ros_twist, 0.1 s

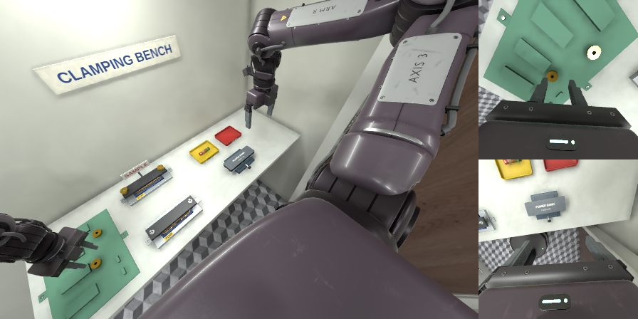R 440 -455 278, 0 0 -100, 0 -100 0, 110. L 499 259 64, 0 0 -100, 63 -78 0, 42. Base. Camera 112 -52 661, 46 -42 -78, -67 -74 0

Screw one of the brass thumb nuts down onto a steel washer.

right_twist: {linear: {x: 0.000, y: 0.000, z: 0.000}, angular: {x: 0.00, y: 0.00, z: 0.00}}
right_gripper: {position: 0.110}
left_twist: {linear: {x: -0.031, y: 0.026, z: 0.002}, angular: {x: 0.00, y: 0.00, z: 0.00}}
left_gripper: {position: 0.042}
cmd_vel: {linear: {x: 0.000, y: 0.000}, angular: {z: 0.00}}
